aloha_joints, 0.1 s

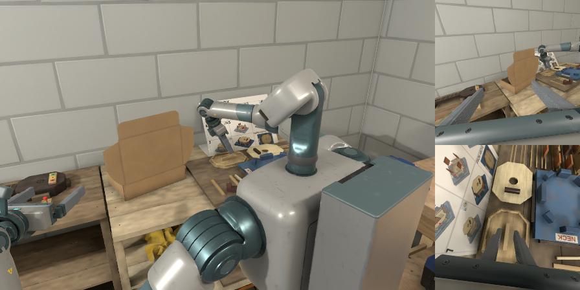R joints 91 25 -91 53 -109 107 129, 762 -372 80, -10 -43 -90, -97 24 0, 32. L joints 12 45 44 124 -82 81 -14, 511 435 288, 77 -61 -17, -62 -79 3, 128. Torso joints 614. Base. Camera -312 508 737, 73 -55 -41, -61 -79 -2
[0.216, 0.790, 0.769, 2.161, -1.430, 1.414, -0.247, 1.00, 1.586, 0.441, -1.587, 0.930, -1.904, 1.864, 2.254, 0.25, 0.614, 0.000, 0.000, 0.000]

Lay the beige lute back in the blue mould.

[0.216, 0.790, 0.768, 2.161, -1.430, 1.414, -0.247, 1.00, 1.585, 0.439, -1.588, 0.927, -1.905, 1.864, 2.253, 0.25, 0.614, 0.000, 0.000, 0.000]
